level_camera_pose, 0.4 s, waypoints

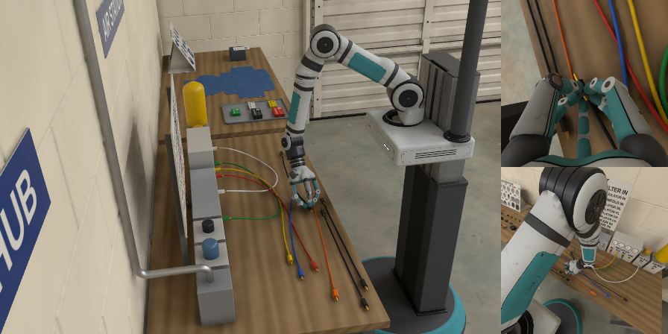R 163 1091 1625, 18 80 -57, -24 59 77, 15, tips 0 -18 143, 12 -4 143, 10 11 143, -10 11 144, -13 -4 142. Base. Camera 1118, -3 49 87, 100 5 0
R541773656518580443476559577015t500500500i500500500m500500500r500500500l500500500 B500500500

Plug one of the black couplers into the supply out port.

R541773656518580443476559577008t500501500i498501499m496497498r504498498l501501499
